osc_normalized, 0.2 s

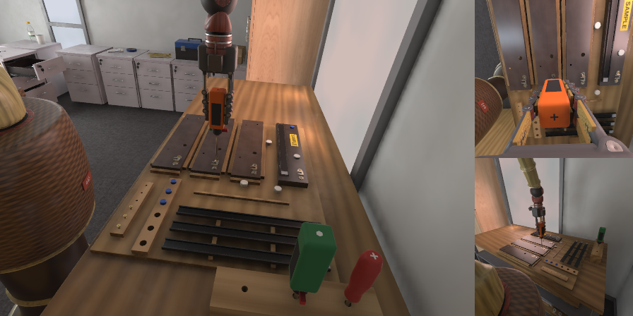R 570 38 193, 1 -1 -100, 96 -28 1, 41. Base. Camera 494 -615 487, 18 81 -55, 98 -17 6

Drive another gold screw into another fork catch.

[0.000, 0.000, -0.010, 0.000, 0.000, 0.000, 0.69, 0.000, 0.000, 0.000]
